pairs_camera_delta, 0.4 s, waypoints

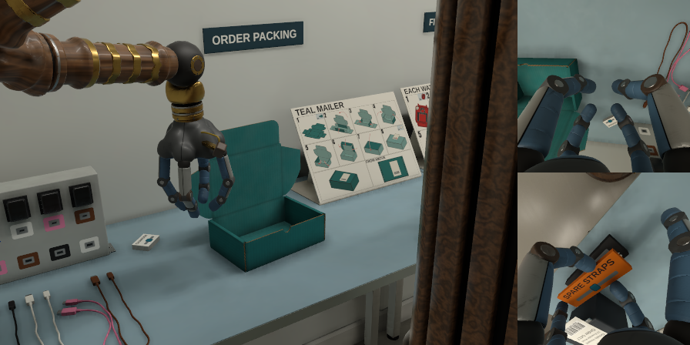R 512 88 1253, 4 94 34, -47 -28 84, 37, tips 0 -30 164, 116 0 177, 0 27 162, -116 0 177. L -124 61 1014, 6 92 39, -16 40 -90, 43, tips 0 31 179, 31 0 179, 0 -31 179, -31 0 179. Base. Camera 590, -4 -94 -34

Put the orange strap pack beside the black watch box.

R: position x=+2 y=+12 z=+9 rotation rx=+0.0 ry=-0.7 rz=-0.2 grip=-15 thumb thumb_x=+0 thumb_y=+4 thumb_z=-2 index index_x=+0 index_y=+0 index_z=+0 middle middle_x=+0 middle_y=-9 middle_z=-6 ring ring_x=+0 ring_y=+0 ring_z=-1 | L: position x=+0 y=+0 z=-2 rotation rx=+0.1 ry=+0.0 rz=+0.0 grip=-1 thumb thumb_x=+0 thumb_y=+0 thumb_z=+0 index index_x=+0 index_y=+0 index_z=+0 middle middle_x=+0 middle_y=+0 middle_z=+0 ring ring_x=+0 ring_y=+0 ring_z=+0 | base forward=+0 left=+0 turn_left=+0.0
